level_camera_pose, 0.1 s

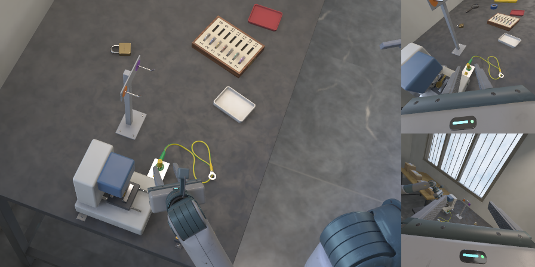R 492 1170 938, -97 7 -21, -22 -32 92, 128. L 24 1540 705, -18 64 75, 97 1 23, 41. Camera 1671, 6 88 47, 100 -7 0
R623793485403507479478468592128 L506885426482564575597501523041

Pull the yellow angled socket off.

R623793484403507479478468592128 L505893427482565573597500524041
